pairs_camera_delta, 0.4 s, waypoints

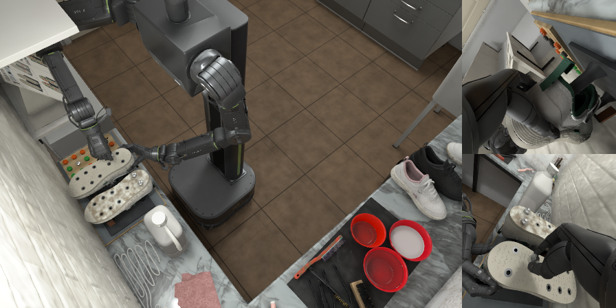R -445 7 1204, 3 46 89, 39 81 -43, 7, tips 13 24 104, 13 51 105, 6 37 53, -8 34 48, -18 34 44. L -428 29 1297, -78 50 -36, 62 69 -38, 66, tips 13 7 104, 18 -70 106, 4 -74 106, -10 -76 102, -23 -74 92. Base. Camera 1271, 0 -49 -87

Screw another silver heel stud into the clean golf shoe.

R: position x=+18 y=+5 z=+6 rotation rx=+0.2 ry=+0.5 rz=-0.3 grip=-7 thumb thumb_x=+2 thumb_y=+12 thumb_z=-3 index index_x=+2 index_y=-10 index_z=-4 middle middle_x=+0 middle_y=+1 middle_z=-1 ring ring_x=+0 ring_y=+0 ring_z=+0 little little_x=+0 little_y=+0 little_z=+0 | L: position x=+0 y=+0 z=-1 rotation rx=-0.1 ry=-0.1 rz=+0.0 grip=-15 thumb thumb_x=-3 thumb_y=-33 thumb_z=+2 index index_x=+0 index_y=+20 index_z=-4 middle middle_x=-1 middle_y=+15 middle_z=-3 ring ring_x=+0 ring_y=+5 ring_z=+0 little little_x=+0 little_y=+0 little_z=+0 | base forward=+0 left=+0 turn_left=+0.0
